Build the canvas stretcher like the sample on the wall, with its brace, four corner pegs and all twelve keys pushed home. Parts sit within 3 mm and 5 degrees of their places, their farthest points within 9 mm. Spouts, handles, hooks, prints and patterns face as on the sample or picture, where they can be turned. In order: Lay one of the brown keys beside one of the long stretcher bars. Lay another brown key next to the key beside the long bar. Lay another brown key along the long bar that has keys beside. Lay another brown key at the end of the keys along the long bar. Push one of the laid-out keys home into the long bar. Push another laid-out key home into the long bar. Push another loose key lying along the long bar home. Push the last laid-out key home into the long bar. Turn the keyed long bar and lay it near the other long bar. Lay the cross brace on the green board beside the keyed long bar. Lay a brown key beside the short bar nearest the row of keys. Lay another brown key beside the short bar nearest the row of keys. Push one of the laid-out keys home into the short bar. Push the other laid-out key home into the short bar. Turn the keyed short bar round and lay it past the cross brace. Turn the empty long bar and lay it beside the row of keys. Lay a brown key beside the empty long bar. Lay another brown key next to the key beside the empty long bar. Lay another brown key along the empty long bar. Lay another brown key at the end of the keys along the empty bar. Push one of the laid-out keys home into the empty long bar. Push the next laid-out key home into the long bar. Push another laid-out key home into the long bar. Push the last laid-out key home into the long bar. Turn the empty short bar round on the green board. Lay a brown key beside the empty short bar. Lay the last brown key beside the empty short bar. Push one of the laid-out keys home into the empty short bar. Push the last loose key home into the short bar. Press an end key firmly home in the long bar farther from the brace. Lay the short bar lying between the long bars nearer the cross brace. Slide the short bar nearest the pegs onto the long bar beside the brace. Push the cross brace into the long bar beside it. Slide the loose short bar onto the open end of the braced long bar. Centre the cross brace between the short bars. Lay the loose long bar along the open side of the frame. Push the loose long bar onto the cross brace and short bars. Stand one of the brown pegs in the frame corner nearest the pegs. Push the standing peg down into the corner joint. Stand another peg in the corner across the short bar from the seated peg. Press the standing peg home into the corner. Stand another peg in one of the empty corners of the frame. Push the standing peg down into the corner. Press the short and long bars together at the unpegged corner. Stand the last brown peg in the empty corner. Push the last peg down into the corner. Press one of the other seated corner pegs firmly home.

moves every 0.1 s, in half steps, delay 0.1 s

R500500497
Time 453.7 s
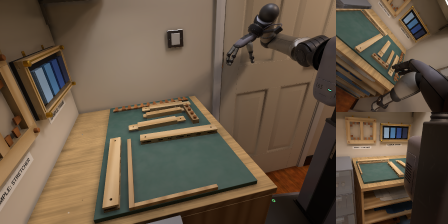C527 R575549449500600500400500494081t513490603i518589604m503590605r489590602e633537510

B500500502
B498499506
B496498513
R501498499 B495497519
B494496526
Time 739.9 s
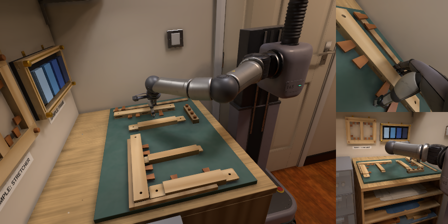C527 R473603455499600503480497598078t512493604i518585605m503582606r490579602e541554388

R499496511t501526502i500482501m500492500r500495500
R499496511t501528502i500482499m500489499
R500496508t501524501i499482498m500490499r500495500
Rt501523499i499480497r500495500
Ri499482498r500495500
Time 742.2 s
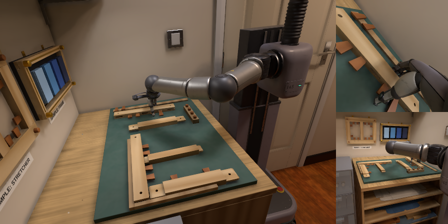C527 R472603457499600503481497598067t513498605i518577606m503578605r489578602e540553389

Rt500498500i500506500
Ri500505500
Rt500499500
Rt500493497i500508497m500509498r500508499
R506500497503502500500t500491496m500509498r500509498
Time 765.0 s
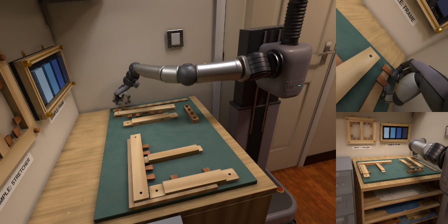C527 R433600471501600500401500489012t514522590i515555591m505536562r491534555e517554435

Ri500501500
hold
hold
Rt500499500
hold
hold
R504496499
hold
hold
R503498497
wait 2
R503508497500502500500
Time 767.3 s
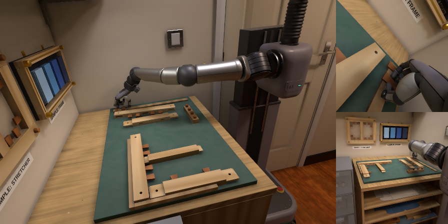C527 R433605471500600500401500489007t514525590i515553592m505536562r491534555e517555435

Rt500499500i500499500
Rt500500499i500498499m500500499
Ri501498498m500500497r500500498
Rt501503499i501496499
Rm500500497r500500497
Rm500500497
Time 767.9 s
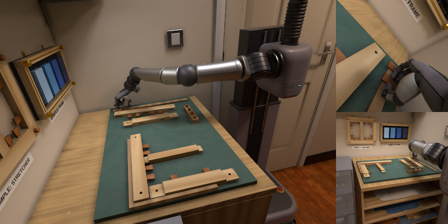C527 R433605471500600500401500489006t514525590i516550591m505536560r491534553e517555435

Rr500500498
R501500499m500500498r500501498
hold
hold
R501478499
R505456493
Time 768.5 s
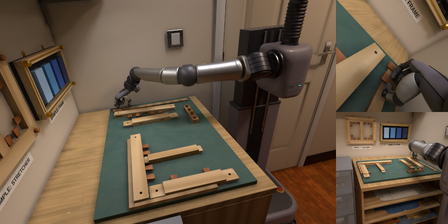C527 R433605471500600500401500489005t514525590i516550592m505537556r491535550e517555435

R516438472t500504499i500497499r500501499
R532434446500498500500
R549450418500496500500
R562472398500494500500
R571488387500494500500e550430385
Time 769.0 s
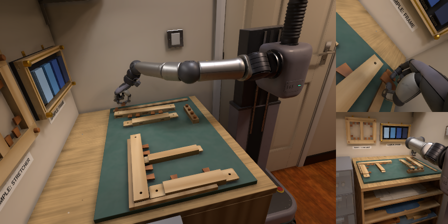C527 R436595464500600500401500489005t514526590i515550592m505537556r491536549e519548425

R574498382500492500500
R575500381501492499500
R575502381500492497500
R573500380500494497500
R571500385500494497500
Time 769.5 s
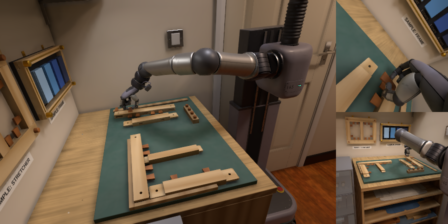C527 R450594441499600500401499484005t514526590i515550592m505536556r491536549e531534403

R562506398501494499500
R552514418500494500500
R535528444
R521542467e514510482
R511548485
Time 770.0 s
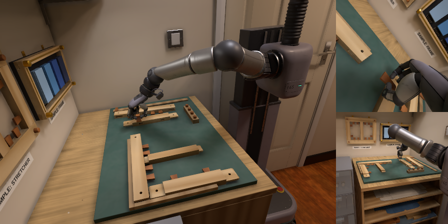C527 R462596421500600500402500480005t514526590i515550592m505536556r491536549e544529391

R506546495
R504532499
hold
hold
hold
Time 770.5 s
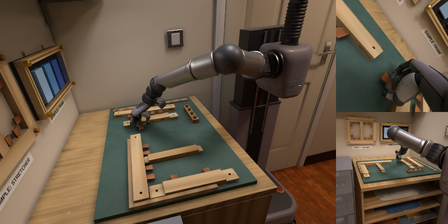C527 R463604419500600500402500480005t514526590i515550592m505536556r491536549e543531390

hold
hold
hold
R501498501
R500498503
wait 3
R501500504497496503500
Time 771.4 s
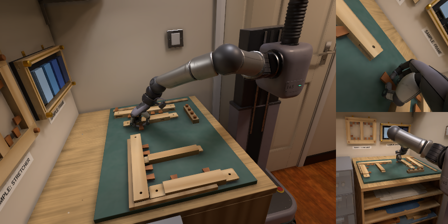C527 R463604420500600500402500480005t514526590i515550592m505536556r491536549e543531390

R501500510496494504500
R501500516496494504500
R499498517
R499498514
R499498514
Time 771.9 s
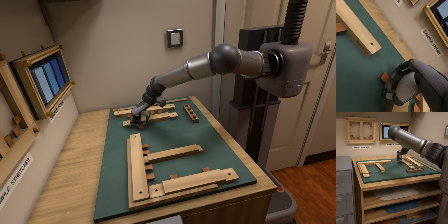C527 R462604422498600498403497477005t514526590i515550592m505536556r491536549e541532392

hold
hold
hold
hold
R501498504
R500498506
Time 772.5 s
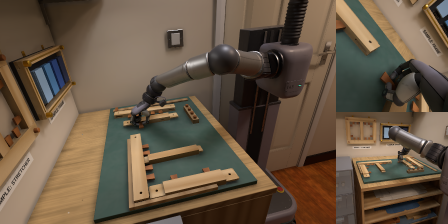C527 R462604423498600498403497477005t514526590i515550592m505536556r491536549e540532393

hold
hold
hold
hold
Rt500502499i500498499
Rt500500499i500499500
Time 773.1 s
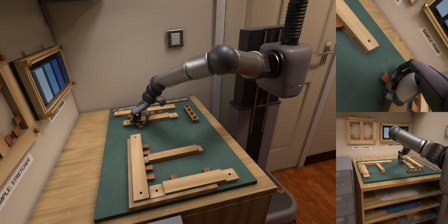C527 R462604424498600498403497477005t514526590i515550592m505536556r491536549e540532393

Rt500498500i500502500
Rt500497500i500503500
Rt500495501i499507500m500500501r500500501
R503498500t500495500i499508499m500500503r500499503
Rm500500504r500499504
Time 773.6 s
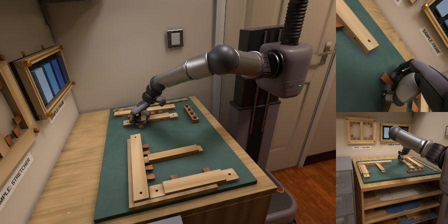C527 R462604424498600498403497477013t514521591i514556592m505536557r491535551e540532393

Rm500500504r500499504
R503492500m500500503r500499503
R503484500
R503472500m500500501
R503460500
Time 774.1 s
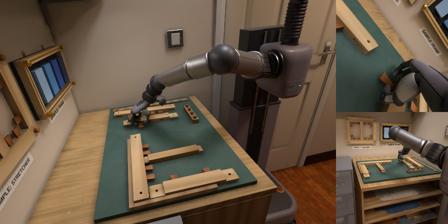C527 R462602424498600498403497477016t514520590i514559591m505536562r492534555e540531393

R501452499
R500450500
R500460500
R503474500
hold
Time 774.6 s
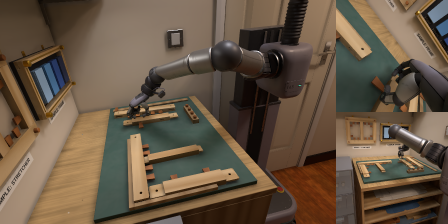C527 R462594424498600498403497477016t514520590i514559591m505536562r492534555e542529392

R503494500
hold
hold
B500496500
B500487500
B499479500
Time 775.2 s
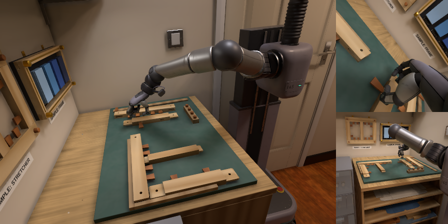C527 R462593424498600498403497477016t514520590i514559591m505536562r492534555e542529392

R496504498500500500500 B499480500
B500489500
hold
hold
hold
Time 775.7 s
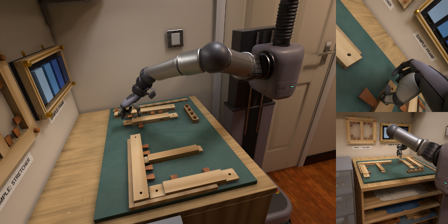C527 R454594423498600498403497477016t514520590i514559591m505536562r492534555e535529390

hold
hold
hold
hold
R491498519t500502500i500499500
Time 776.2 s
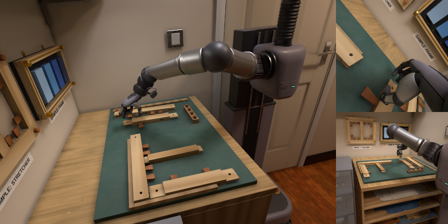C527 R454594423498600497403497477016t514520590i514559591m505536562r492534555e535529390

R474498540i500498500m500500499
R453498570501502499500t500502500i500497500m500500501
R437498592i500498500m500501500
R429498607501502499500m500500501
R425498614501502499500t500501500i500498500m500500499
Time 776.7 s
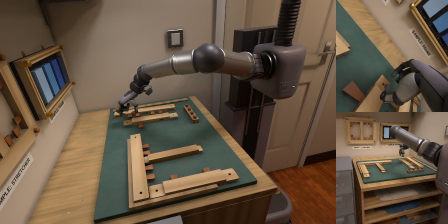C527 R446594434498600498403498477013t514522590i514557591m505537562r492534555e524533401

R423498615i500500501m500500501
R423498615503502500500
R426498612503504500500m500500501
R432502604
R446514584501502499500
